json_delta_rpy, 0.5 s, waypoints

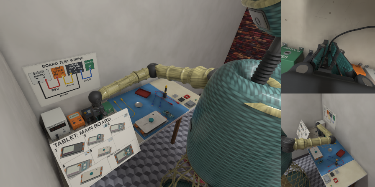R 780 -172 44, 7 -6 -100, 59 81 -1, 11. Base. Camera 327 486 853, 18 -79 -59, -97 -25 4

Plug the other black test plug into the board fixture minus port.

{"arm": {"position": {"x": 11.5, "y": -6.2, "z": 0.1}, "grip": 0.00}, "base": {"forward": 0.0, "left": -0.1, "turn_left": 0.0}}
